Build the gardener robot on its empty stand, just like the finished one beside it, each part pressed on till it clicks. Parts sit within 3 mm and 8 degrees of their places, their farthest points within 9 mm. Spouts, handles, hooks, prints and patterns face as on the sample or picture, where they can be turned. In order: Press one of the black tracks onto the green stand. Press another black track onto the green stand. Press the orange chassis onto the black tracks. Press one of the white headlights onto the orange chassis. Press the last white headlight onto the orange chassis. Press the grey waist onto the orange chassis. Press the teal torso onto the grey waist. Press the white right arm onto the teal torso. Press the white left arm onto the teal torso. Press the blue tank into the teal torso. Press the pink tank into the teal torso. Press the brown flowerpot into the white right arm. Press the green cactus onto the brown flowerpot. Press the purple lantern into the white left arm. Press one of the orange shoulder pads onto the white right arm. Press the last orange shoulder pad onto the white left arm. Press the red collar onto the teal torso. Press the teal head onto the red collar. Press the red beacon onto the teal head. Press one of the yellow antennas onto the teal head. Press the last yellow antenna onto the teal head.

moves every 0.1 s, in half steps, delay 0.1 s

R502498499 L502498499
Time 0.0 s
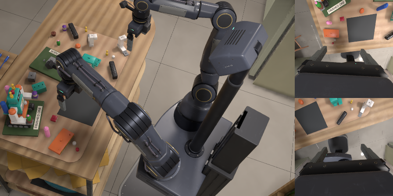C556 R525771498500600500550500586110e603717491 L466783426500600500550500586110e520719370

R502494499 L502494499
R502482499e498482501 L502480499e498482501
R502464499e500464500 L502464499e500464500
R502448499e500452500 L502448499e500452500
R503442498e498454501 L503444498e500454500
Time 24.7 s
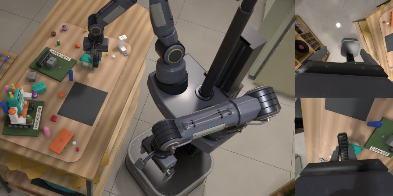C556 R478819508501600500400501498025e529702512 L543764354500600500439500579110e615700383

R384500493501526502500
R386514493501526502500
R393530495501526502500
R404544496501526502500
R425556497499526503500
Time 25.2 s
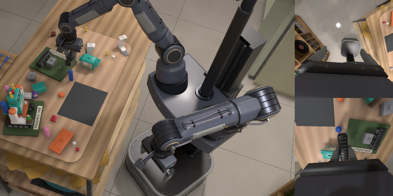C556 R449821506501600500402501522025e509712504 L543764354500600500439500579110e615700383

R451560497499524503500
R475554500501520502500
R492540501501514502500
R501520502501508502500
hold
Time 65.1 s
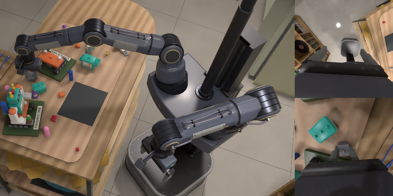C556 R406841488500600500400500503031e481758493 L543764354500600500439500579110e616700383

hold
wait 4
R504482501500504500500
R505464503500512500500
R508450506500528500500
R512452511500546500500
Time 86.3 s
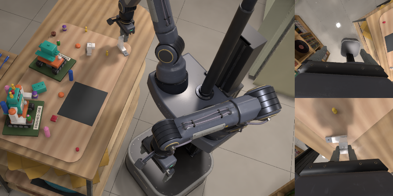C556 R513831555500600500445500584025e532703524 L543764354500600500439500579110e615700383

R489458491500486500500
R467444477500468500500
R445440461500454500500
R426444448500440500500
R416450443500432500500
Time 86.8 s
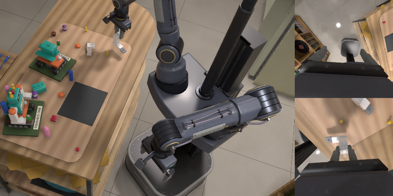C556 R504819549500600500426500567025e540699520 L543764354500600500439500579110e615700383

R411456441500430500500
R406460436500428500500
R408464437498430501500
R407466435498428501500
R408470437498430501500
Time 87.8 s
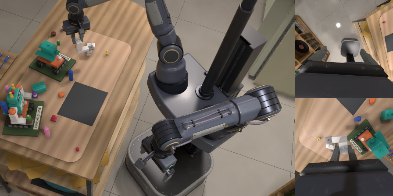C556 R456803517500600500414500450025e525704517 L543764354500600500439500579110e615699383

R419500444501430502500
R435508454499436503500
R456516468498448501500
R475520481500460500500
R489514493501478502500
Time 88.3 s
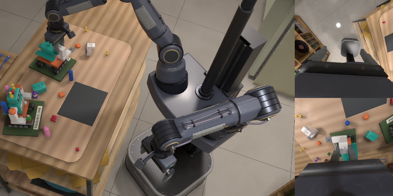C556 R438805505501600500453500412025e510713513 L543764354500600500439500579110e615699383

R499504498
hold
hold
R497500503
R494502506497498499500
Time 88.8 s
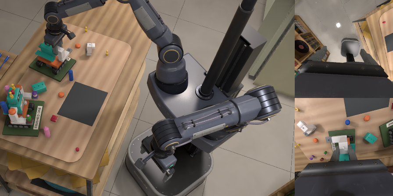C556 R438806504500600500458500409025e508714513 L543764354500600500439500579110e615699383

R496504506
R499506503500500500500
R502508499
R502510499
R504508501
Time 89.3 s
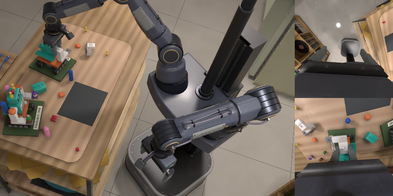C556 R436809505500600500459500409025e506716513 L543764354500600500439500579110e615699383

R504510501
R503516501
R503524501
R503536501
R503546501
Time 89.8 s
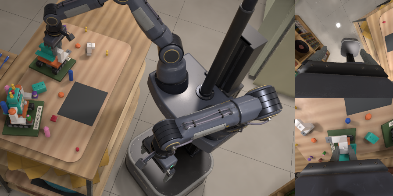C556 R436810505499600500459500409025e506716513 L543764354500600500439500579110e615699383

R503546501
R499500503500500500500
hold
hold
hold
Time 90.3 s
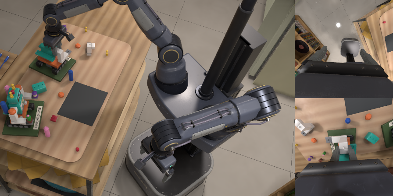C556 R436810505500600500459500409025e506716513 L542764354500600500439500579110e615700383

R499502503
R499500503
R499498503
R499496503498500501500
hold
R499496503501500502500
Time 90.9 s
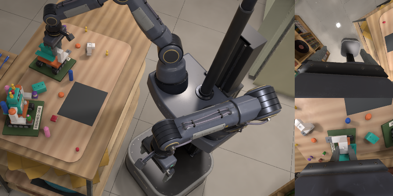C556 R436810505500600499459500409025e506716513 L543764354500600500439500579110e615700383

hold
hold
R499498503
R499502503501500502511
hold
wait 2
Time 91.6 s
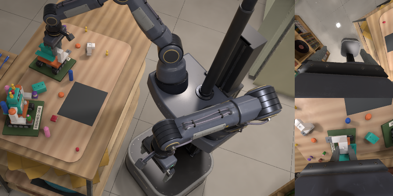C556 R436810505500600500459500409025e506716513 L543764354500600500439500579110e615699383

hold
hold
R504494499
R504478499
R504460501500502500506
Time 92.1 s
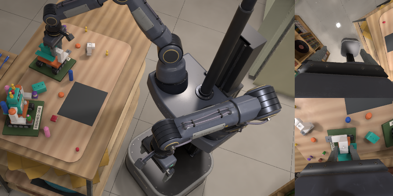C556 R436810506499600500459500409036e506716513 L543764354500600500439500579110e615699383

R508448506500510500500
R519450513500522500500
R531464524500540500500
R539484529500556500500
R542498533500568500500
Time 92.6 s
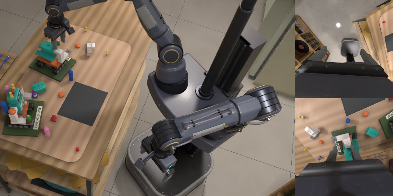C556 R440800509499600500441500419042e512712514 L543764354500600500439500579110e615699383

R545504534500576500500
R545508534500578500500
R544510532500576500500
R542514533500576500500
R542516533500576500500
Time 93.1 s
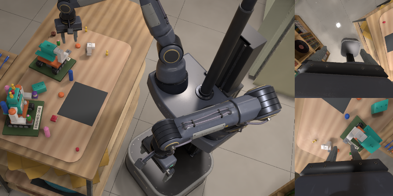C556 R450802517499600500404499473042e519707515 L543764354500600500439500579110e615699383

R542518533500576500500
R542518533500578500500
R542520531500578500500
R542522531500576500500
R539524529499576498500
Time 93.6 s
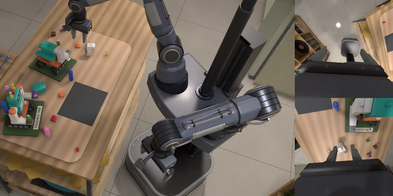C556 R461807525499600500408499540042e524704516 L543764354500600500439500579110e615699383

R539526529499578498500
R536526528500576500500
R536530528500578500500
R536532526500574500500
R533536523500570500500
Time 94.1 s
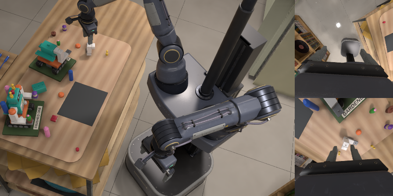C556 R469815533500600500454500589042e525703516 L543764354500600500439500579110e615699383

R523536518500558500500
R514530510500542500500
R508518506502522499500
R504506501
R502500499500500500500
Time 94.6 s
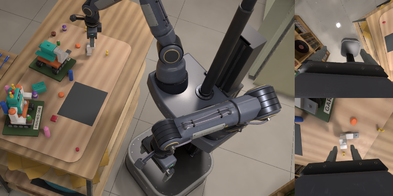C556 R473822536500600500491500600042e522705516 L543764354500600500439500579110e615699383

R502498499
hold
hold
R502506499
R504514499
R504522499
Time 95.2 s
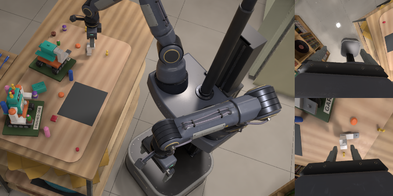C556 R473823536500600500491500600042e521705516 L543764354500600500439500579110e615699383

R502524499
R502526499
R502524499
R503518501
R503512501
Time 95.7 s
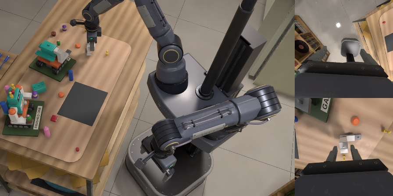C556 R473830536501600500491500600042e517708516 L543764354500600500439500579110e615699383

hold
hold
hold
R502498499501500502460
R502498499501500502460
R502498499500500500460
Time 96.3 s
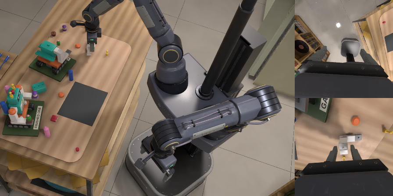C556 R473831536500600500491500600042e516709516 L543764354500600500439500579110e615699383

hold
R503500501500500500466
hold
hold
hold
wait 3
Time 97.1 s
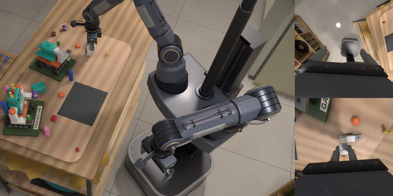C556 R473831536500600500491500600025e516709516 L543764354500600500439500579110e615699383

R497480499500502500500
R486462496500504500500
R460448492500508500500
R434446492500512500500
R411448497500516500500
R401452505500520500500
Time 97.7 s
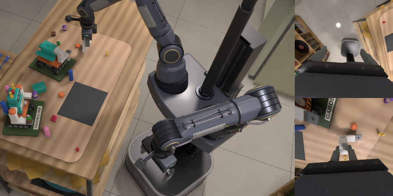C556 R466822535500600500496500600025e517708514 L543764354500600500439500579110e615699383

R399456512500520500500
R397460514499520503500
R394462516499520503500
R394464511501520502500
R394466497501520502500
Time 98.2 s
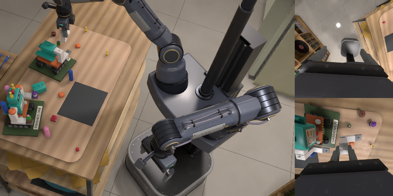C556 R437811538501600499515500599025e501721512 L543764354500600500439500579110e615699383

R396468479501520502500
R414476450501520502500
R436482426501518502500
R465490417501518502500
R483496423501518502500
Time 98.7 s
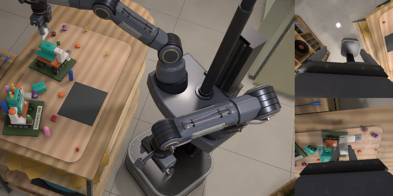C556 R415805527501600500532500595025e490736506 L542764354500600500439500579110e615699383

R498504442500514500500
R502508461498510501500
R504506480498506501500
hold
hold
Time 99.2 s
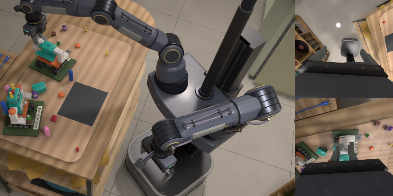C556 R414807515501600499541501591025e490735502 L543764354500600500439500579110e615699383

hold
R508500499
R514502498
R512502498503500501500
R506504498
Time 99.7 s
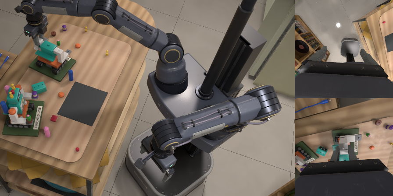C556 R415807515500600500541500591025e491733501 L543764354500600500439500579110e615699383

R504506499
R502510499
R502508499
R502510499
R503520501500500500500
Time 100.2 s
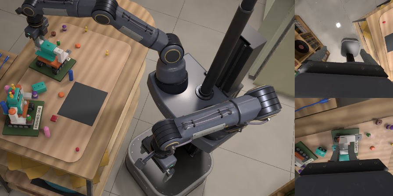C556 R415809515500600500541500591025e490733501 L543764354500600500439500579110e615699383

R503528501
R503542501
R503554501
R503554501
R503550501
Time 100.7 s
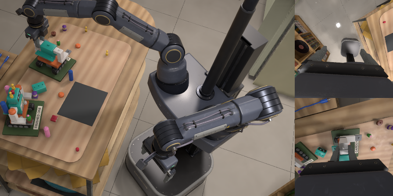C556 R415810515499600500541500591025e490735501 L544764354500600500439500579110e615699383

R497502503499500498500
hold
hold
hold
hold
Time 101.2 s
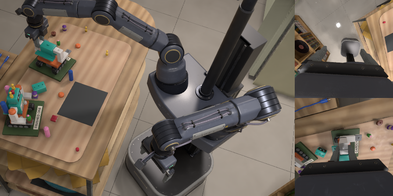C556 R415810515500600500541500591025e490735501 L543764354500600500439500579110e615700383

R501502502
hold
R503500501
R504498501
R504498501
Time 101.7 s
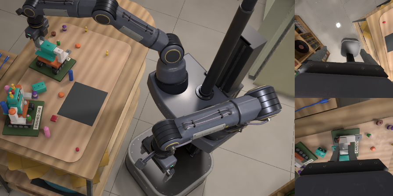C556 R415810515499600500541500591025e490733501 L543764354500600500439500579110e615700383

R504496501
R506494500
R506492500499500496500
hold
hold
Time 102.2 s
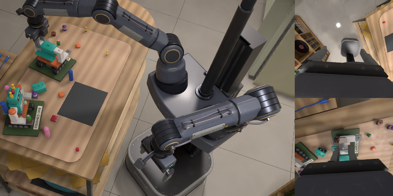C556 R415810515499600500541500591025e491733501 L542764354500600500439500579110e615699383

R506494500
R506498500499500498511
hold
hold
hold
R502498499
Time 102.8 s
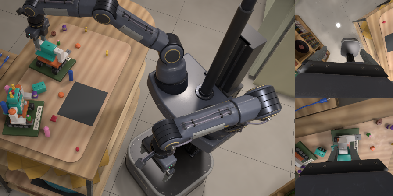C556 R416810515500600500541500591036e491733501 L543764354500600500439500579110e615699383

R502480499
R506458498
R518438490498496501500
R536432480499490503500
R560442466500482506500
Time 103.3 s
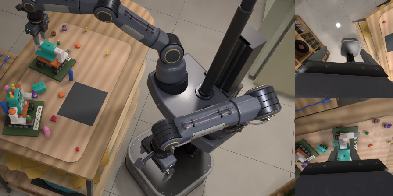C556 R417801514500600499540501592036e493730501 L542764354500600500439500579110e615699383

R583462452499474509500
R593488444499470509500
R595508444499466509500
R591530445501466510500
R584548449501466510500
